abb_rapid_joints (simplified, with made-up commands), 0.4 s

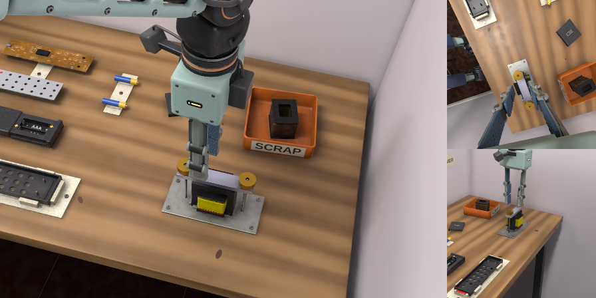R joints -3 28 -20 92 11 62 63, 532 -111 125, -1 0 -100, 99 11 -1, 36. Torso joints 268. Camera 117 -292 727, 57 21 -79, 41 -91 6
MoveAbsJ [-2.5,28.4,-20.2,92.2,10.5,61.6,63.3], v10, fine, tool0;
g_MoveTo 36.0;
Set_torso [268.0];

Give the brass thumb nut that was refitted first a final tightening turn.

MoveAbsJ [-2.7,28.0,-16.2,96.1,8.7,57.5,51.0], v100, fine, tool0;
g_MoveTo 0.0;
